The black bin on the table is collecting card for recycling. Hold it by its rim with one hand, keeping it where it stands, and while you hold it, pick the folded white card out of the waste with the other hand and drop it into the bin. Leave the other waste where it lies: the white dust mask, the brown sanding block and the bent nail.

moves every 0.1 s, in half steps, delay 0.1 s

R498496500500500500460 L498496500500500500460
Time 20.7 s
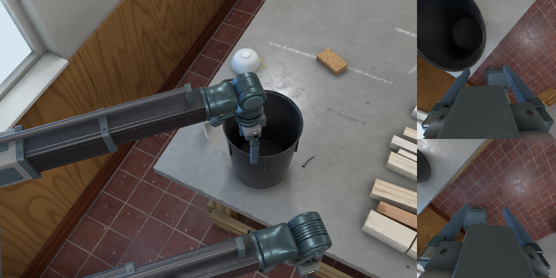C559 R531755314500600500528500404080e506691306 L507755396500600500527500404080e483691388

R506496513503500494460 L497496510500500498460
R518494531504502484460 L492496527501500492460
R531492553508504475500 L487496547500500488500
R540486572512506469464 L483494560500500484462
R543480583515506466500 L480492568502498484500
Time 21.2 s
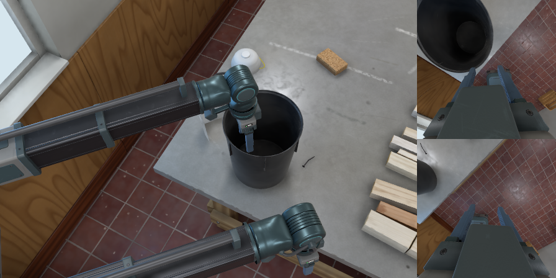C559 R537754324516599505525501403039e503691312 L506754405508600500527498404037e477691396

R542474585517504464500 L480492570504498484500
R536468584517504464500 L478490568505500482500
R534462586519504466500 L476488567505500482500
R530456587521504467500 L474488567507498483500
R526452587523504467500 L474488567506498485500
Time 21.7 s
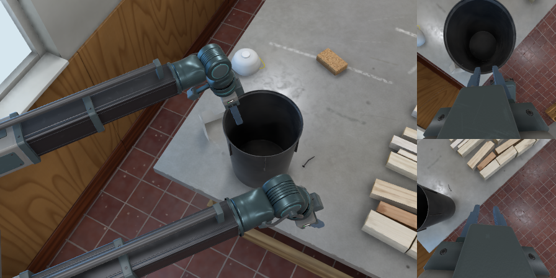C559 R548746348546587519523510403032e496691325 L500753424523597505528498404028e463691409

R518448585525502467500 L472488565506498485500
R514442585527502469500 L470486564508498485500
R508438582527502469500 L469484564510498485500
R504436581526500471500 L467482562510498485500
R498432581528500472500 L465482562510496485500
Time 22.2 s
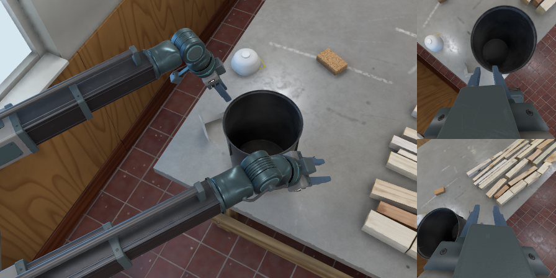C559 R551732371568564536526525407032e487691336 L492750441536593512530501404028e449691420

R493428580530498472500 L463482561510496485500
R487426575530498474500 L463480559510496485500
R482424572530498474500 L461480557510496487500
R476422569532496476500 L459480557512496488500
R472420567532494476500 L457478557512496488500
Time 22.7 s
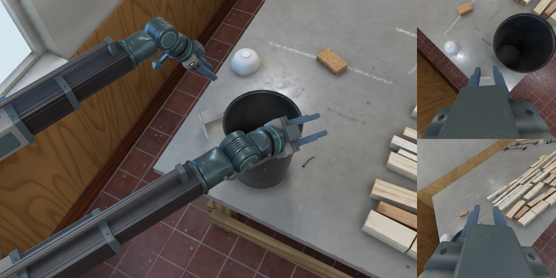C559 R548714392579535551535543417032e478691345 L482746458546586522533506406028e434691428

R469422560531494478500 L458478553512496490500
R466428552529496480500 L461480545511496492500
R470440538523496483500 L469482536511496494500
R474452529518496488500 L474484527509498493500
R484466516513496492500 L481488518
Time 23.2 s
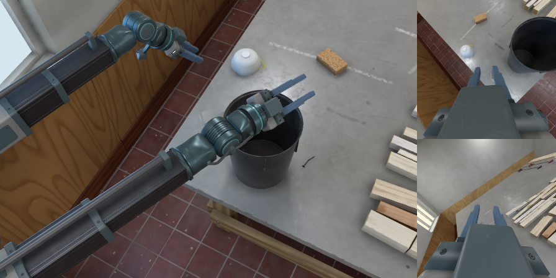C559 R541698405580509560546555430032e471691352 L473742470552579531537512408028e423691433

R491482507
hold
R496496497500500500500
R496496497
hold
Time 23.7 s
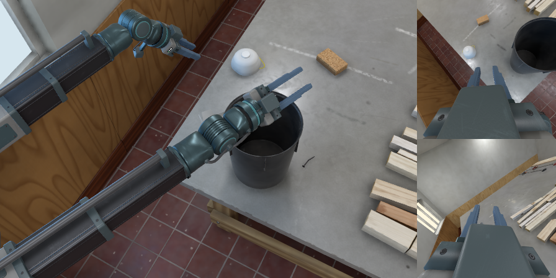C559 R540696406579506561548556432032e470691352 L472741471553579532537512408028e422691433

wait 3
R497496495
R497494493
hold
hold
R498496498500500500500
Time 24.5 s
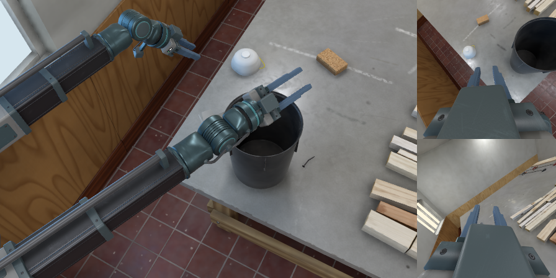C559 R540696406579506561548556432032e470691352 L472741471553579532537512408028e422691433

hold
R498498498 L498498498
R496506497e500510500 L498504498e500510500
R496514497e500520500 L498514498e500520498
R498524498e500530500 L498524498e500530498
R498532498e502536500 L498532498e500536498
R498538498e502540500 L498540498e502540500
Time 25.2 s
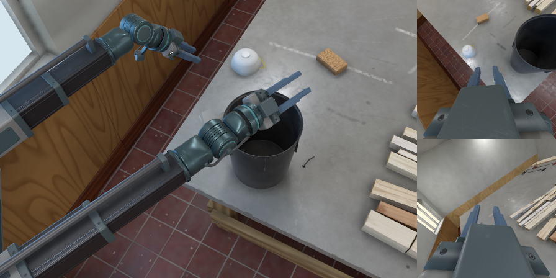C559 R540701406579506561548555432032e470697352 L472747471553579532537512408028e422697433

R499546496e500544500 L498546498e504544501
R499552496e502544500 L498552498e508544503
R498550498e500544500 L498550498e506544501
R498546498e500544502 L498548498e502544500
R496546497e500544502 L497548495e502544500
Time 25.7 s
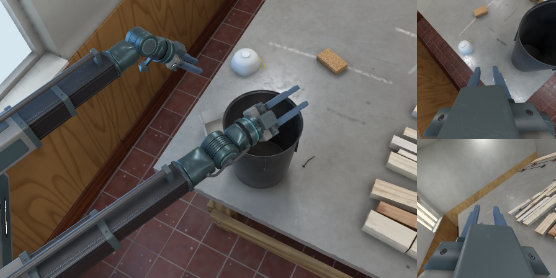C559 R540715406579507560547555431032e470710352 L472760471551580531537512408028e422710434

R496546497e500544500 L499548496e502544500
R498544498e500544500 L498546498e502544500
R498544498e502544500 L498546498e502544500
R498544498e500544500 L498546498e502544500
R499544496e500544500 L498548498e502544500
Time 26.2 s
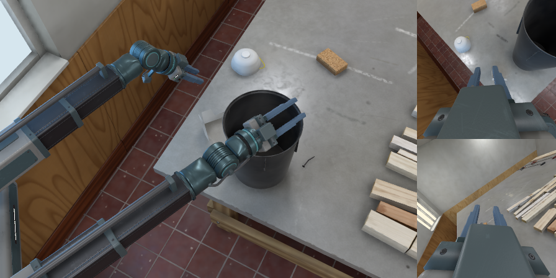C559 R540727406579507561547555431032e470722352 L472772471552580531537512408028e422722434

R498544498e500544500 L498548498e502544500
R498546498e500544500 L498548498e502544500
R498546498e500544500 L498546498e502544500
R499544496e500544500 L498546498e502544500
R498546498e500544500 L498550498e504544501
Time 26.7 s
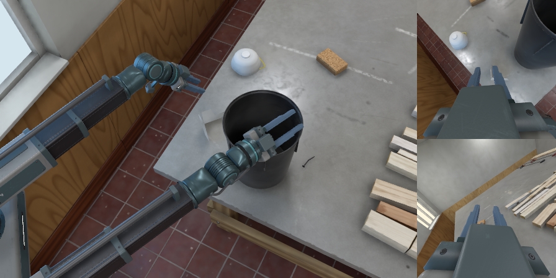C559 R540740406579507560547555431032e470735352 L472785471552580531537512408028e422735434

R496546497e500544500 L498548498e504544501
R496544497e500544500 L498546498e502544500
R498544498e500544500 L498546498e502544500
R498544498e502544500 L498546498e502544500
R498546498e502544500 L498548498e502544500
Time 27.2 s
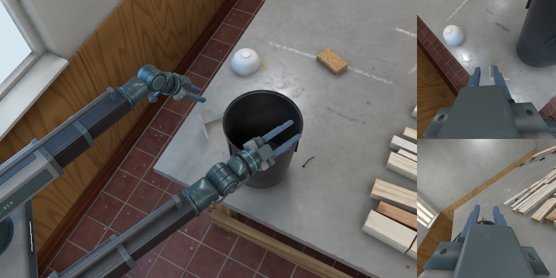C559 R539752406579507561547555431032e470747352 L472797471552580531537512408028e422747434

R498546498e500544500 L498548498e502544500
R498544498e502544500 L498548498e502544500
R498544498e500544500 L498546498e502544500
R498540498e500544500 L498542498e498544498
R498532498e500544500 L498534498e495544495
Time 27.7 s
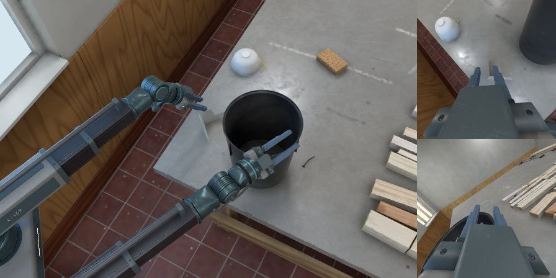C559 R540764406579507561547555432032e470760352 L472810471552580531537512408028e422760434

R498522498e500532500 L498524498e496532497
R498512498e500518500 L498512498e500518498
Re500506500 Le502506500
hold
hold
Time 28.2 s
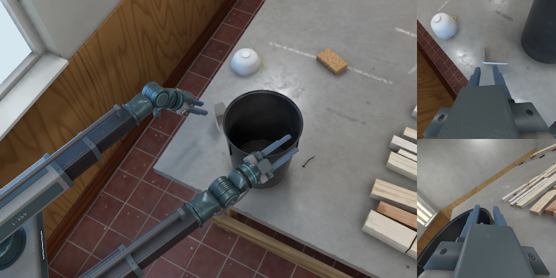C559 R540768406579506561548556432032e470764352 L472814471553579532537512408028e422764433

hold
hold
R498506498498500502500 L509498507
R498514500493500505500 L520498517
R498520500493500507500 L531500525500500502500
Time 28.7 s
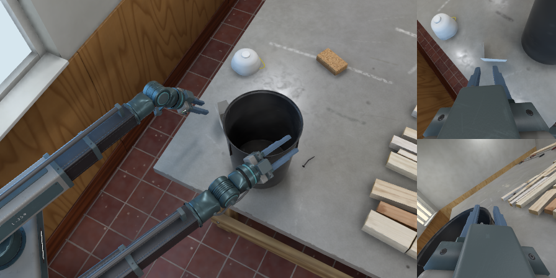C559 R540770406579509560547555431032e470764352 L474814473553579531537512408028e424764435

R498520500493500507488 L538502528499500504500
R496516499493500505500 L540504528499502506500
R496512499493500505500 L538506528497502508500
L535512525494502511500
L529516520492502515500
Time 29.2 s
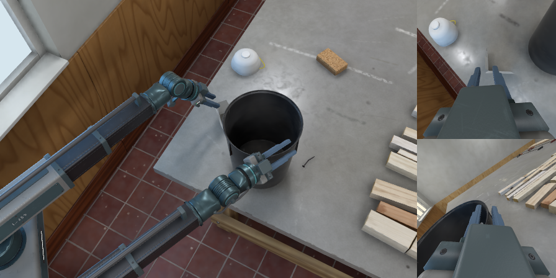C559 R539775407579516560544553428020e470764353 L485817481547583529535512407028e437764445

L515520510489502519500
L502520500489500521500
L497516495489500521500
L497512495490500517500
L496508499492500511500
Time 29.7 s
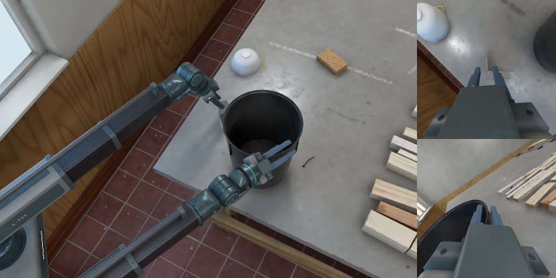C559 R539775407579516560544553428020e470764353 L487823482532593519532508406028e449764452

L496504499497500508500
hold
hold
R498496498 L500498498500500500500
L500498498
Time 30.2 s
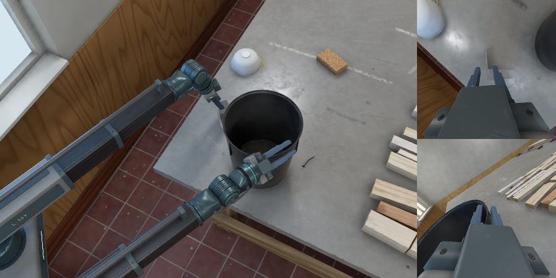C559 R539775407579516560544553428020e470764353 L486824482528594518532508406028e451764454

hold
R498496498500500500495
hold
hold
hold
R498496498500500500495
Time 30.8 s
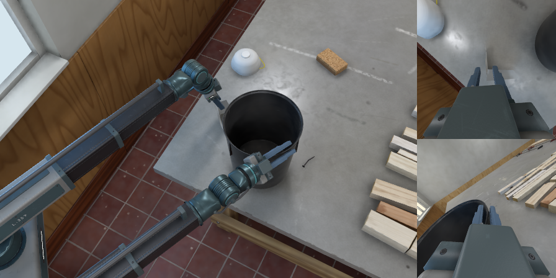C559 R539775407579516560544553427015e470764353 L487824482528594517532508406028e451764454

hold
R498494498500500498497
hold
hold
hold
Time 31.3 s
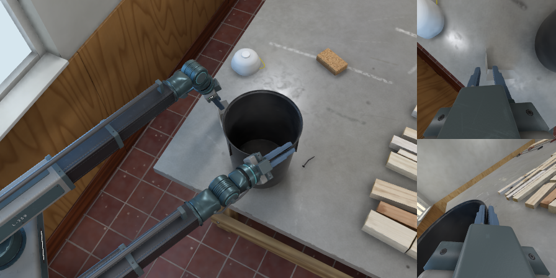C559 R539775406579516560544553427008e470764353 L486824482529594518532508406028e451764454

L506496499
R498494498 L512496500500500500472
R498494498502498500500 L510496501
hold
L500496498
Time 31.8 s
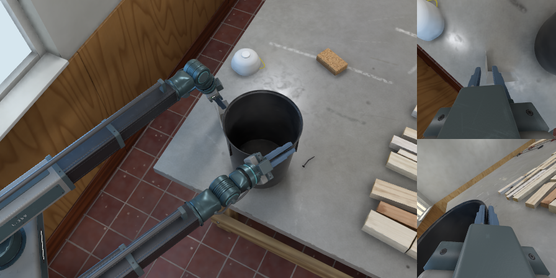C559 R539775406578516560544553428008e471764353 L488824483528594518532508406012e453764454

hold
hold
L498494498
L501488496507500493500
L501480494512496486500
R496494497500500498500 L503470492517494478500
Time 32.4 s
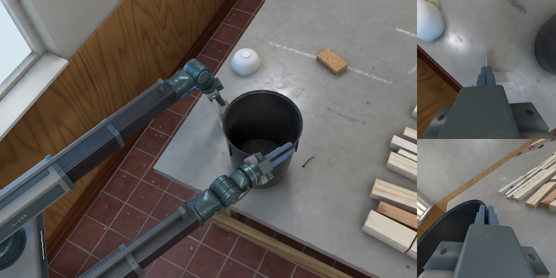C559 R539775407578516560544553428008e471764353 L489823482532593520533509406000e450764452

L507462493520492473500
L511454494523492469500
L511448494523494469500
L511446495521494469500
L510442499519492468500
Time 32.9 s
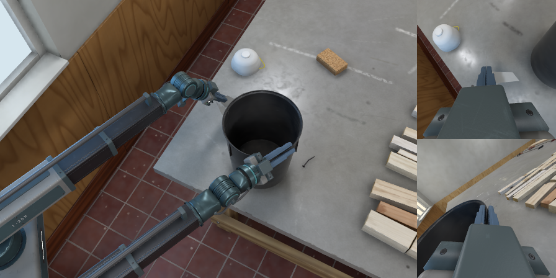C559 R539775406578516560544553428008e471764353 L491813481552576538542516411000e439764439

L508438501519492468500
L506434503521492469500
L505430505521492469500
L503428505519492468500
L501426504519492468500
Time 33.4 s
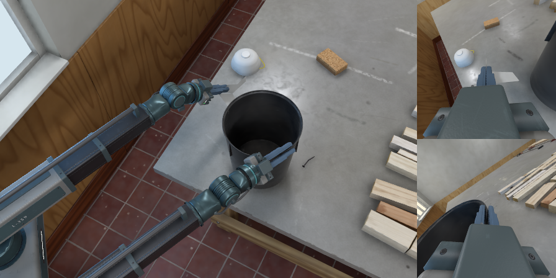C559 R539775406578516560544553428008e471764353 L493796482567551554553518417000e432764431

L497422504521494469500
L498420500521494469500
L497418495519496468500
L497416490519500468500
L498418484519502468500
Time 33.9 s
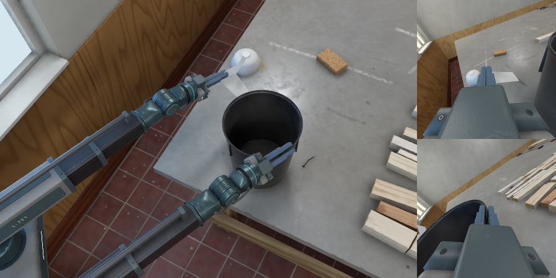C559 R539775406578516560544553428008e471764353 L493777482575519564562515423000e427764426

L502426474518504472500
L505434468516506476500
L507440463513508478500
L515442439515516480500
L524444417515524482500
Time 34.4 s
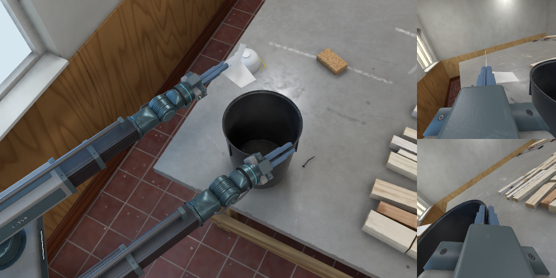C559 R539775406578516560544553428008e471764353 L495760474579492561561511422000e426764420

L533460400512526488500
L535478396509524495500
L536492394508522501500
L535502398505518507500
L530510403505514509500
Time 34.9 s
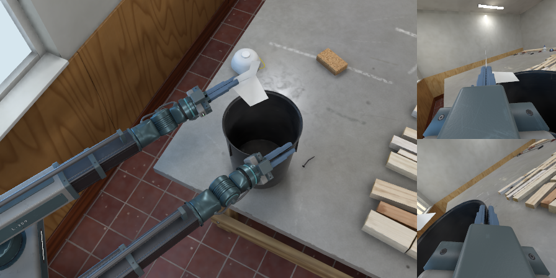C559 R539775406578516560544553428008e471764353 L504754448590483541543516411000e428764407

L524512417503510508500
L518512434503506508500
L513510453501504508500
L506504473
hold
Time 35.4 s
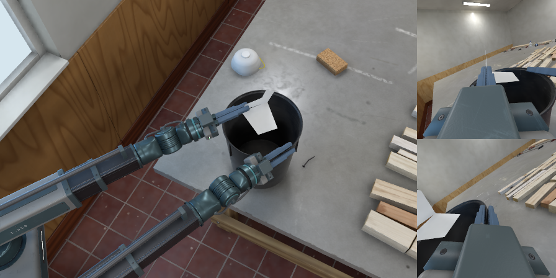C559 R539775406578516560544553428008e471764353 L510758430593489534536521409000e429764396

hold
hold
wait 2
L496496497
L496494497502500500500
hold
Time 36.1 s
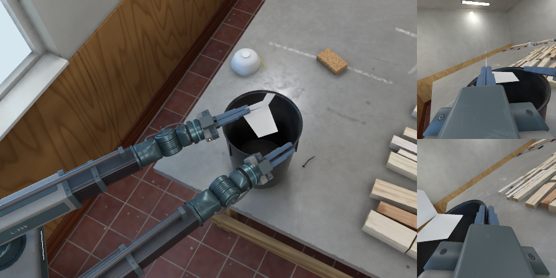C559 R539775406578516560544553428008e471764353 L509758430593489534536521409000e429764396

L498496498500500500500
hold
L498496498500500500540
hold
hold
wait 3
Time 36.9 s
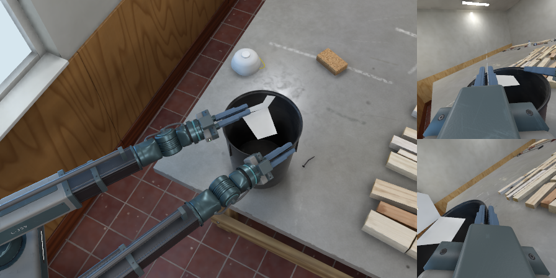C559 R539775406578516560544553428008e471764353 L509758430593489534536521409021e429764396

hold
hold
hold
hold
hold
R498494500500500500532 L487496494
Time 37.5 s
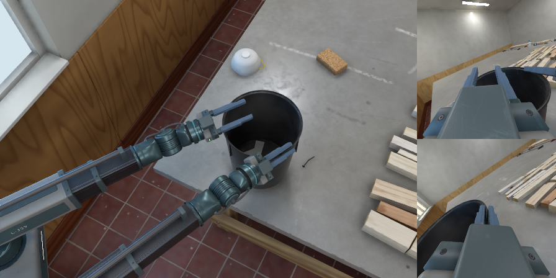C559 R539775406578516560544553428008e471764353 L509758430593489534536521409040e429764396

L471494492
L457492488500500498500
L451492487
L448492484500500498500
R498490498502500498500 L448490484
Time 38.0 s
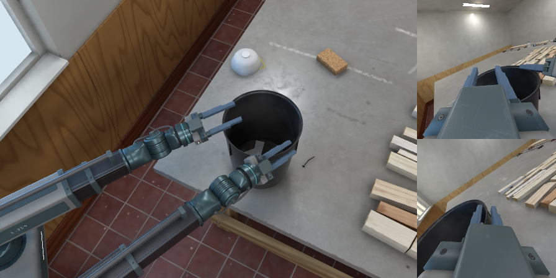C559 R539775407578516560544553428034e471764353 L499757427593487534536521409040e419764393

R498478498505500495500 L448490482500500498500
R497466495508500489500 L448490482502500498500
R484466482508500489500 L448490482502500498500
R471472461507502491500 L450490483500500498500
R461482446 L454490483500500498500
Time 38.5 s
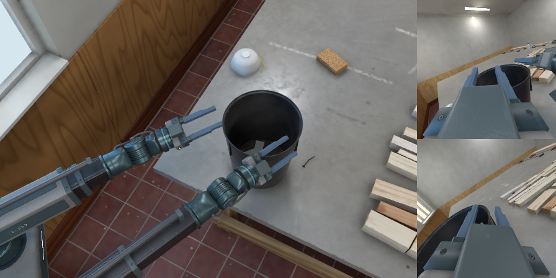C559 R537769403580507560548554431040e467764349 L485755423593485534537521409040e406764388

R458490439502504498500 L458492484500500498500
R462496440 L464492487500500498500
R468496445500504500500 L471494490
R472498456 L485496494
R477498466
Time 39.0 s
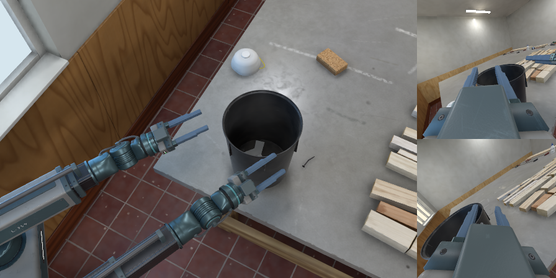C559 R527768388581506558546554430040e456764337 L477755420593484534537521409040e398764386

R487496480 L498496498
R495496491
hold
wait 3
R496496499
hold
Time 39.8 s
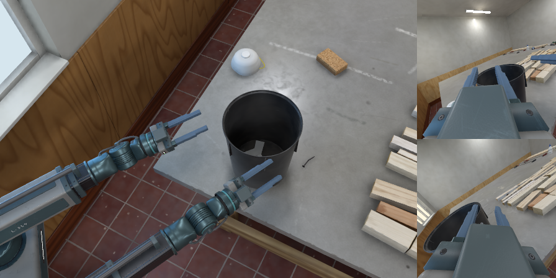C559 R526768386581506558546554430040e455764335 L477755420593484534537521409040e398764385

hold
hold
hold
hold
hold
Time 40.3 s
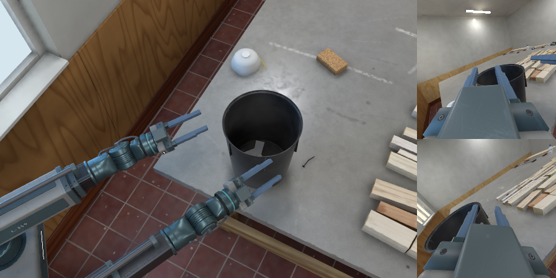C559 R526768386581506558546554430040e454764335 L477755420593484534537521409040e398764385

hold
hold
hold
hold
hold
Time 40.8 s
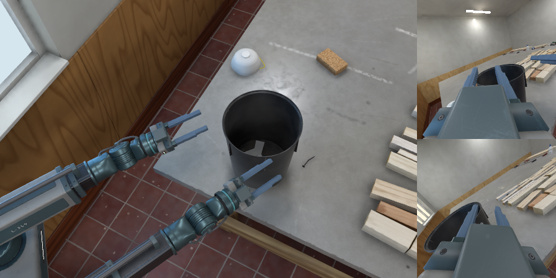C559 R526768386581506558546554430040e454764335 L477755420593484534537521409040e398764385

done
